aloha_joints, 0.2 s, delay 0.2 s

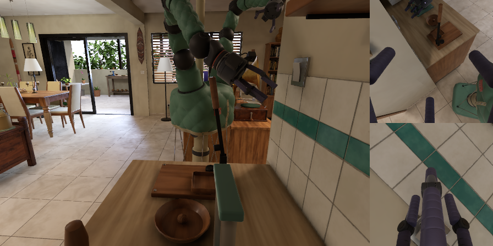R joints 31 2 48 73 71 30 -26, 639 -392 338, 79 28 -55, -52 -18 -83, 46. L joints -12 -19 14 111 36 57 118, 389 34 616, 23 -79 -57, -86 -43 25, 102. Torso joints 436. Camera 919 -930 413, -73 62 -28, 65 76 0
[-0.207, -0.327, 0.250, 1.929, 0.621, 0.992, 2.056, 1.00, 0.545, 0.037, 0.832, 1.282, 1.233, 0.522, -0.457, 0.45, 0.436]

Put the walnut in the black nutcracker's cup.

[-0.206, -0.327, 0.250, 1.929, 0.621, 0.993, 2.056, 1.00, 0.687, 0.098, 0.975, 1.114, 1.474, 0.443, -0.633, 0.45, 0.436]
